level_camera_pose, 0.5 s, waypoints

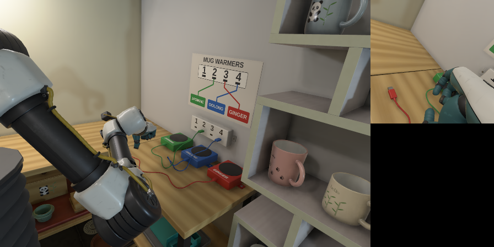R -151 383 766, -6 95 30, 20 -29 94, 14, tips 17 26 106, 18 68 108, 6 44 74, -10 40 66, -21 39 59. Base. Camera 472, 3 35 94, 100 -8 0
R462596442494595530520471594014t500500500i500500500m500500500r500500500l500500500 B500500500

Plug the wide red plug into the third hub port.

R452609451474590535569492572015
